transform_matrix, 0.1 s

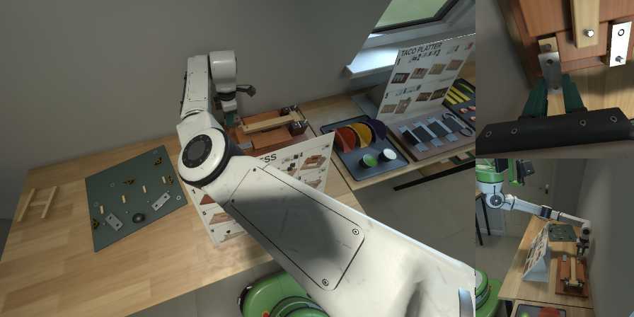R 936 82 108, -1 0 -100, -100 1 1, 27. Base. Head -17 63. Camera 503 176 619, 43 -13 -89, -29 -96 0
matrix: -0.006 -1.000 -0.007 0.936 -1.000 0.006 -0.004 0.082 0.004 0.007 -1.000 0.108; gripper: 0.027
base: 0.000 0.000 0.000
head: -0.299 1.100

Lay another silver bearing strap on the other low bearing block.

matrix: -0.003 -1.000 -0.006 0.937 -1.000 0.003 -0.004 0.082 0.004 0.006 -1.000 0.102; gripper: 0.017
head: -0.298 1.100
